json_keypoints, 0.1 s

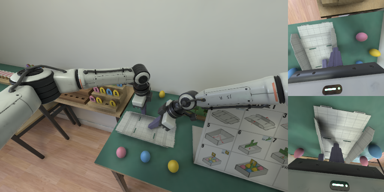R 486 41 19, 8 51 -86, -99 13 -1, 0. L 553 93 45, 17 -2 -99, 98 -12 17, 0. Base. Camera 150 15 504, 75 14 -64, 19 -98 0
{"right": {"points": [476.8, -19.8, 121.7, 495.9, 40.1, 19.0, 476.0, 42.7, 18.8]}, "left": {"points": [533.0, 95.5, 163.4, 562.9, 91.8, 46.8, 543.3, 94.2, 43.4]}, "base": [0.0, 0.0, 0.000]}

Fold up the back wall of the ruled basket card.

{"right": {"points": [477.1, -19.9, 104.1, 495.1, 38.0, 0.0, 475.2, 40.6, 0.0]}, "left": {"points": [528.3, 97.3, 167.7, 556.6, 93.6, 50.7, 537.0, 96.0, 47.6]}}
